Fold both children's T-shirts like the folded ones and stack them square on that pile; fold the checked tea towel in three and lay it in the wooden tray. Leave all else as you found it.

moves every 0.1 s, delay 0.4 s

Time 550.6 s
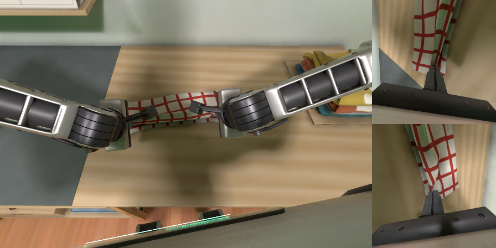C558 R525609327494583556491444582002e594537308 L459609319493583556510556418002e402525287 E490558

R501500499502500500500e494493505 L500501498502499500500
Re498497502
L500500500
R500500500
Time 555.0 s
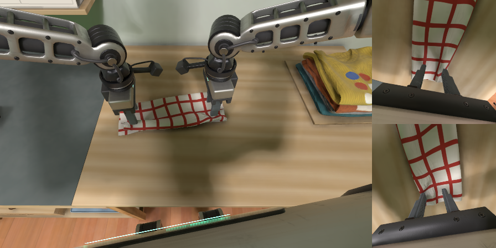C558 R519607331500600500485500599040e585526314 L463608324499600500515500401040e409519291 E490558

R500500500
R500502500 L500501500
R500504500 L500502500
R500505500 L500502500
R500506500 L500502500
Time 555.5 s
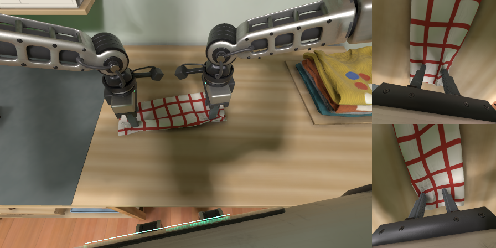C558 R519610331500600500485500599040e584529314 L463610325499600501515501401040e410521291 E490558

R500506500 L500502500
R500506500 L500502500
R500506500 L500503500
hold
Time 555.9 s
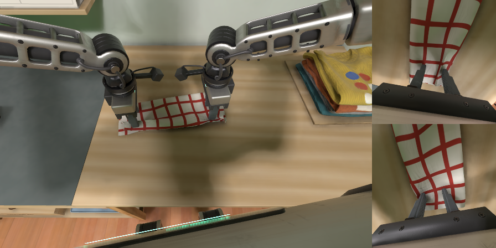C558 R519611331500600500485500599040e584529315 L463611325499600501515501401040e410521291 E490558

L499502501
R501505500 L499503501
hold
R500504500
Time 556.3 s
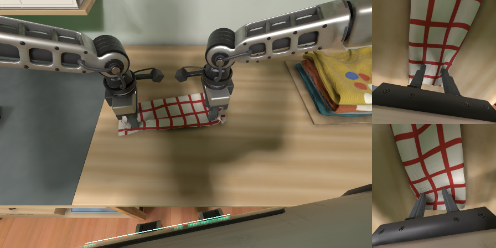C558 R519612332500600500485500599040e583530315 L464611325499600501515501401040e410522292 E490558

hold
hold
hold
hold
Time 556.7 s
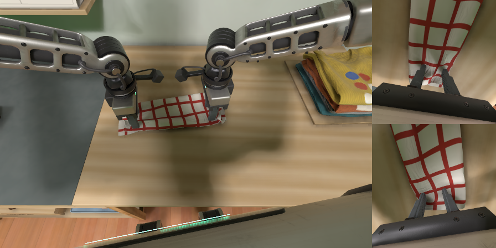C558 R519612332500600500485500599040e583530315 L463612325499600501515501401040e410522292 E490558

R500505500 L500502500
L500503500
hold
L499503501
L499504501
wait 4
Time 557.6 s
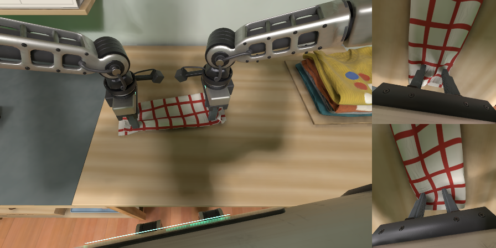C558 R519612332500600500485500599040e583530315 L463612325499600501515501401040e410522292 E490558

hold
L499503500
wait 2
R501504500500500500494 L500504500500500500494
hold
R500505500 L499503500500500500494
R500505500500500500494 L499504501
L499504501500500500494
R501505501500500500494
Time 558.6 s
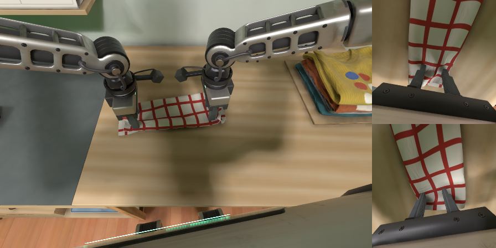C558 R519612332500600500485500599040e583530315 L463612325499600501515501401036e410523292 E490558

L499503501500500500494
R501505501500500499494 L499504501
L499504501501500500494
R501506501500500500494
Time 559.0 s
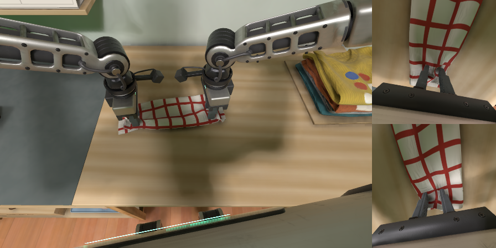C558 R519612332500600500485500599029e583530315 L463612325499600500515501401025e410523292 E490558

L499504501500500500495
R501505500500500500495
L499504500500499500497
R501505500499500499497
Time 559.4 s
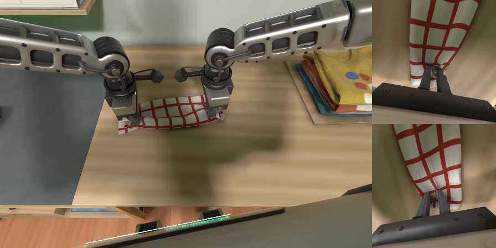C558 R519612332501600500485500599018e583530315 L463612325500600501515501401014e410523292 E490558

R501506500 L500504499499500500497
R502506500500500500497
hold
R502505499
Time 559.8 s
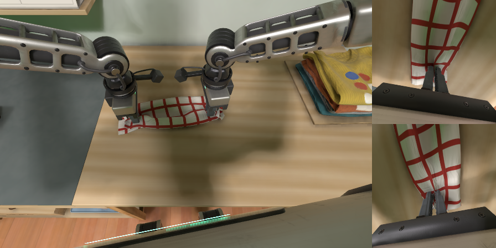C558 R518612332500600501485499599009e583530315 L463612325500600501515501401006e410523292 E490558

hold
hold
R502506500499500499504
hold
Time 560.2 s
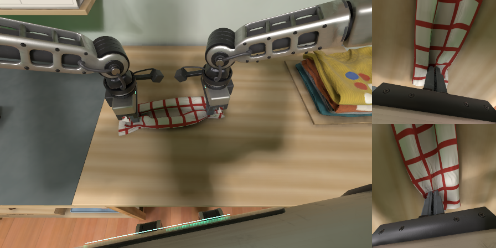C558 R518612332500600501485499599002e583530315 L463612325500600501515501401002e410522292 E490558

hold
hold
hold
hold
R502505499500500500539 L500504499499500500540
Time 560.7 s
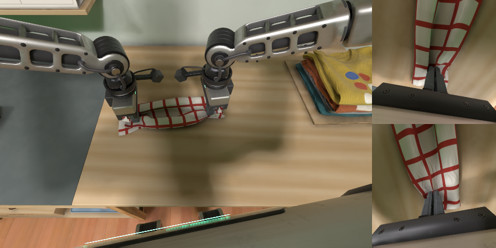C558 R518612332500600500485500599002e583530315 L463612325499600501515502401002e410522292 E490558

L500503499499500500540
R501504499 L500502499500500500524
R501504499499500499500
L499503499
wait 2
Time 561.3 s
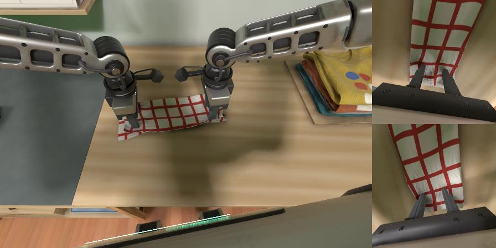C558 R519612332500600501485499599041e584530315 L463612325499600501515501401043e410522292 E490558

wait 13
B497500498
B486500492
B472500484
L501502497 B458501476
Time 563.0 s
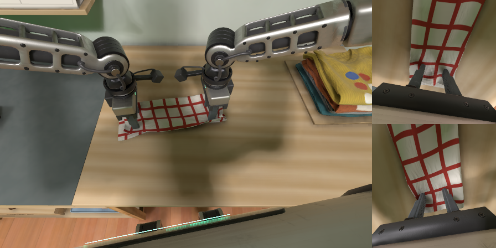C558 R519612332500600500485500599041e583530315 L463612325500600501515501401043e410522291 E490558

R503505497 L502502498 B448501470
B441502467
B439502466
B442502467
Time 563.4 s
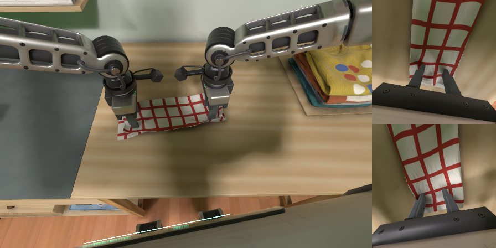C558 R518612332500600500485500599041e582530317 L463612325499600501515501401043e409522292 E490558

B449501470
B459501475
L500503500 B471501483
R501505499 L499503500 B486501492
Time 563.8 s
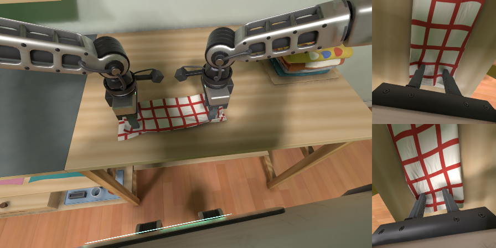C558 R519612332500600500485500599041e581530319 L463612325499600501515501401043e408522294 E490558

hold
hold
hold
hold
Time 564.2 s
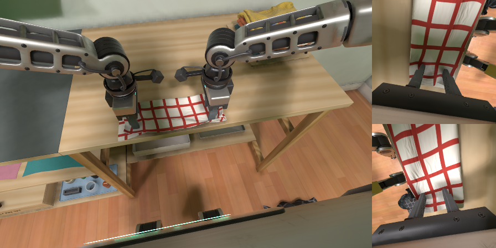C558 R518612332500600501485499599041e583530316 L463612325499600502515502401043e409523293 E490558

hold
R500501501 L500501501 E504497
E518486
E535472
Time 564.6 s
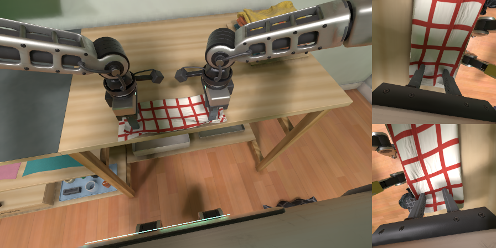C558 R519612331500600500485500599041e583530315 L463612325499600501515501401044e410523292 E490558

R500501500 E543466
E533473
hold
hold
hold
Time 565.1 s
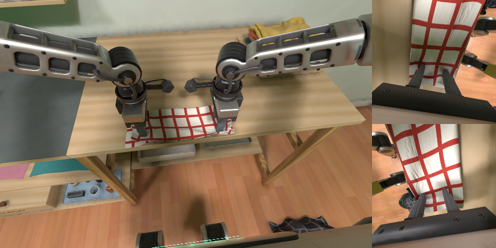C554 R527613328500600500493500600041e590531306 L471613326499600501506501400044e415524298 E495554

hold
hold
hold
hold
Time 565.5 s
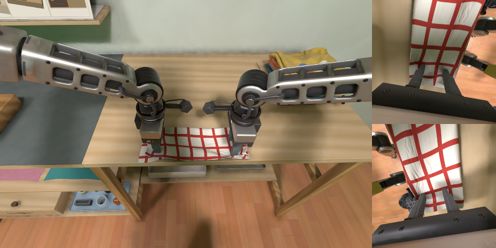C550 R535615325500600500502500600041e596532297 L480614328500600501497501400044e421525304 E500550

R500502500
L500501500
R498503497 L498502497
R496503495 L495502494
R494503493 L494502492
R494503492 L494502492
R494503492 L494502492
R494503492 L494502492
R494503492 L494502492
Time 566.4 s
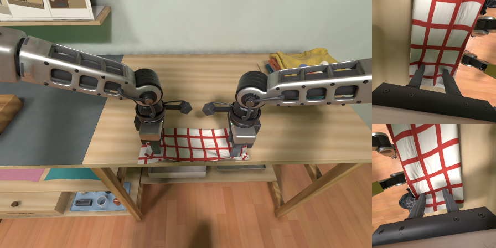C550 R535615324500600500502500600041e596532297 L479614326500600501497501400044e420525304 E500550

R494503491 L494502492
R494503491 L494502492
R495503492 L494502492
R495503492 L494503492
